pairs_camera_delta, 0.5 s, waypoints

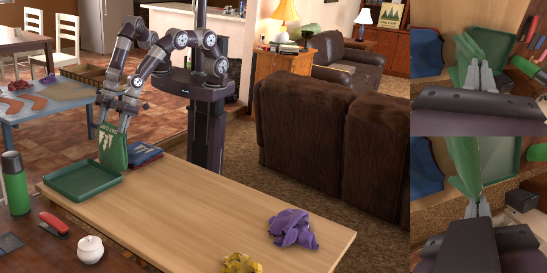R -479 -66 1808, -27 96 7, -52 -9 -85, 7. L -367 -27 1726, -28 96 6, -53 -10 -84, 7. Base. Camera 1711, 5 -91 -40

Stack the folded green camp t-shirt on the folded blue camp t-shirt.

R: position x=+85 y=-7 z=+127 rotation rx=+7.1 ry=+2.1 rz=-4.8 grip=-1 | L: position x=+83 y=-4 z=+126 rotation rx=+6.4 ry=+2.3 rz=-4.1 grip=-2 | base forward=+0 left=+0 turn_left=+0.0
